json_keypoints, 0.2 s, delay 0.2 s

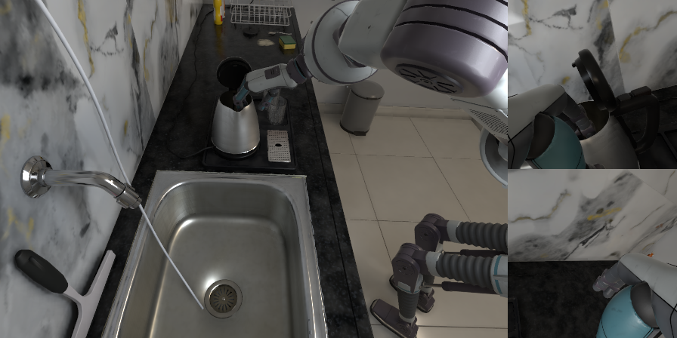R 858 118 1278, 0 0 -100, 100 0 0, 119, tips 21 -14 152, 30 130 154, 6 130 155. L 723 403 1007, 32 -3 -95, -53 -83 -15, 30, tips 22 -34 153, 30 -83 154, 6 -85 154. Camera 200 942 1513, 47 -50 -72, -70 -72 4
{"right": {"points": [858.0, 117.9, 1398.3, 788.6, 117.8, 1278.2, 927.6, 117.8, 1278.3], "thumb": [21.3, -13.5, 151.9], "index": [30.0, 129.5, 153.6], "middle": [5.7, 130.2, 154.5]}, "left": {"points": [684.5, 406.7, 1120.9, 709.5, 382.0, 1003.4, 736.2, 423.6, 1011.0], "thumb": [21.6, -33.7, 152.9], "index": [29.6, -82.9, 154.3], "middle": [5.6, -85.4, 154.2]}}

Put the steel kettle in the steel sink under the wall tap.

{"right": {"points": [858.3, 118.2, 1398.1, 788.8, 118.1, 1278.1, 927.8, 118.2, 1278.2]}, "left": {"points": [691.4, 404.5, 1097.1, 714.9, 378.1, 980.6, 737.1, 412.9, 984.6], "thumb": [21.9, -40.4, 152.2], "index": [29.6, -77.6, 153.6], "middle": [5.8, -82.2, 154.2]}}
